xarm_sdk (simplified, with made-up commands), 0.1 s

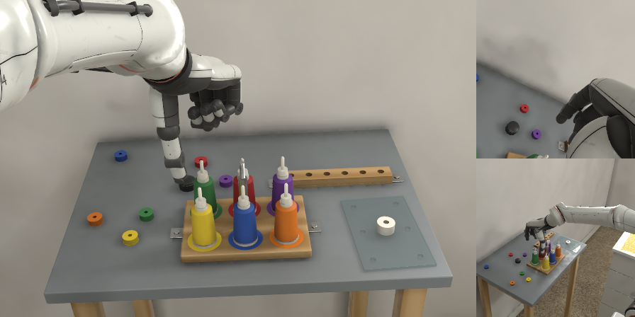R 670 -90 149, 8 -5 -100, 96 -25 9, 72, tips 22 4 177, 22 132 178, 9 62 106, -14 57 93, -31 56 85. Camera -87 -207 627, 83 6 -55, 4 -100 -5
arm.set_servo_cartesian([670.1, -89.5, 149.0, 175.0, 1.4, 75.3])
arm.set_gripper_position(448)
arm.move_thumb(21.8, 3.9, 176.5)
arm.move_index(21.8, 131.9, 178.3)
arm.move_middle(8.8, 62.3, 105.5)
arm.move_ring(-14.0, 56.8, 93.4)
arm.move_little(-30.6, 55.5, 84.6)

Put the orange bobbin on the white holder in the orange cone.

arm.set_servo_cartesian([669.8, -78.1, 141.7, 175.4, 1.3, 75.3])
arm.set_gripper_position(342)
arm.move_thumb(21.3, 17.6, 176.5)
arm.move_index(21.3, 120.6, 178.3)
arm.move_middle(8.8, 62.2, 105.5)
arm.move_ring(-14.0, 56.7, 93.3)
arm.move_little(-30.3, 55.6, 84.7)
